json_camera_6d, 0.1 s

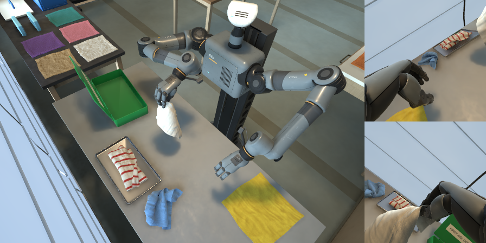R -84 -79 1043, -29 74 61, -70 27 -66, 0, tips 16 39 124, 24 50 125, 6 49 125, -13 48 121. L 182 206 1022, -13 48 87, 82 -45 37, 35, tips 17 -21 124, 26 -73 125, 6 -73 125, -15 -73 121. Base. Camera 1106, 3 -60 -80
{"right": {"position": [-0.084, -0.079, 1.043], "rotation": [0.659, 0.610, -0.439, -0.696, 0.274, -0.664], "gripper": 0.000, "thumb": [0.016, 0.039, 0.124], "index": [0.024, 0.050, 0.125], "middle": [0.006, 0.049, 0.125], "ring": [-0.013, 0.048, 0.121]}, "left": {"position": [0.182, 0.206, 1.022], "rotation": [-0.563, -0.758, 0.330, 0.816, -0.447, 0.366], "gripper": 0.035, "thumb": [0.017, -0.021, 0.124], "index": [0.026, -0.073, 0.125], "middle": [0.006, -0.073, 0.125], "ring": [-0.015, -0.073, 0.121]}, "base": [0.000, 0.000, 0.000]}

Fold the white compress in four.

{"right": {"position": [-0.088, -0.076, 1.041], "rotation": [0.659, 0.611, -0.439, -0.696, 0.274, -0.664], "gripper": 0.000, "thumb": [0.022, 0.078, 0.103], "index": [0.022, 0.027, 0.114], "middle": [0.006, 0.036, 0.118], "ring": [-0.013, 0.049, 0.121]}, "left": {"position": [0.182, 0.206, 1.023], "rotation": [-0.562, -0.758, 0.330, 0.817, -0.447, 0.366], "gripper": 0.035, "thumb": [0.017, -0.020, 0.124], "index": [0.026, -0.073, 0.125], "middle": [0.006, -0.073, 0.125], "ring": [-0.015, -0.073, 0.121]}, "base": [-0.003, 0.000, 0.000]}
